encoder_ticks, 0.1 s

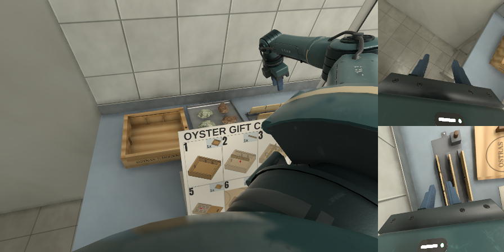R joints 85 80 -102 51 -109 79 99, 318 -773 164, -25 -40 -88, -85 52 0, 28. L joints 92 62 -103 124 -127 61 65, 483 218 205, 57 -10 -82, -16 -99 1, 56. Torso joints 502. Base. Head -42 46. Camera 89 -54 582, 52 -47 -72, -67 -74 0
3010,2953,892,2633,812,2948,3169,28,3094,2751,875,3464,597,2745,2787,56,502,0,0,2048,1570,2568

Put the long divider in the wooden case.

2962,2930,884,2590,845,2900,3164,28,3094,2750,875,3464,598,2746,2787,56,502,0,0,2048,1570,2568
